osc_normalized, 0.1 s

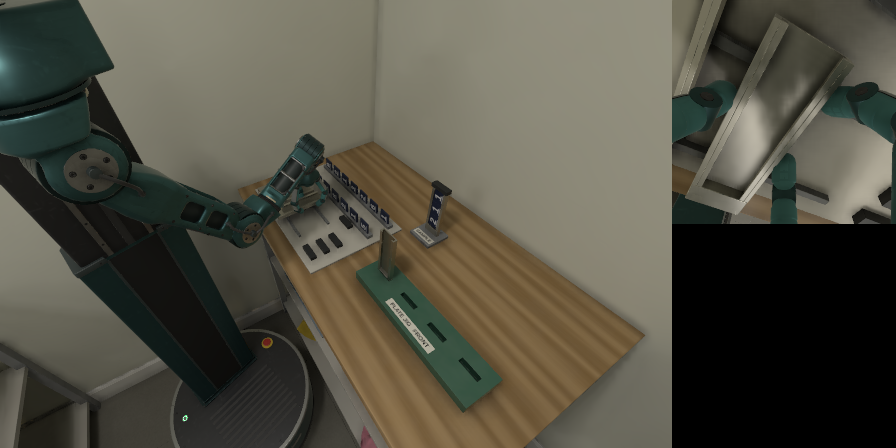R -15 470 890, 0 0 -100, 96 -30 0, 59, tips 0 -42 152, 30 17 151, -31 18 151. Base. Camera 616 -28 1551, -52 51 -69, 73 68 -5

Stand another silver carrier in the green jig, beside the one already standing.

[0.078, -0.021, 0.098, 0.043, -0.013, 0.007, 0.40, 0.000, 0.000, 0.000, 0.000, 0.000, 0.000, -0.002, -0.007, 0.003, 0.000, 0.000, 0.000]
